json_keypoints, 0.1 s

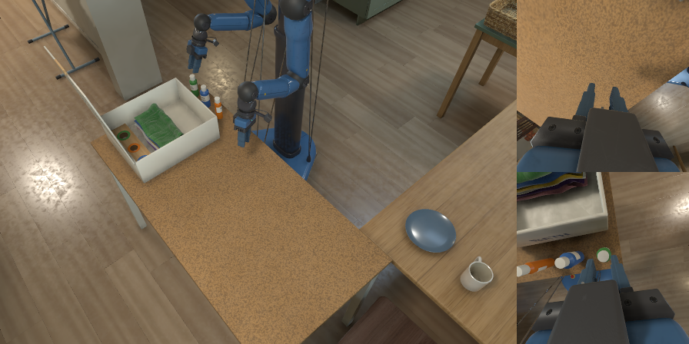R 283 -241 159, 38 0 -93, 0 -100 0, 30. L 384 276 169, 23 11 -97, -87 -41 -26, 30. Base. Camera 990 1158 1408, -36 -47 -81, -78 63 -2
{"right": {"points": [237.6, -241.0, 270.6, 282.9, -216.2, 159.4, 282.8, -266.1, 159.5]}, "left": {"points": [355.7, 261.9, 284.9, 362.1, 265.5, 162.6, 405.5, 285.8, 175.5]}, "base": [0.0, 0.0, 0.000]}

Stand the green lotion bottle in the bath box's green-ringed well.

{"right": {"points": [241.1, -240.8, 253.2, 287.6, -200.0, 142.5, 287.4, -281.9, 142.6]}, "left": {"points": [355.6, 261.2, 284.9, 362.0, 264.9, 162.6, 405.4, 285.1, 175.6]}, "base": [0.0, -0.2, 0.000]}
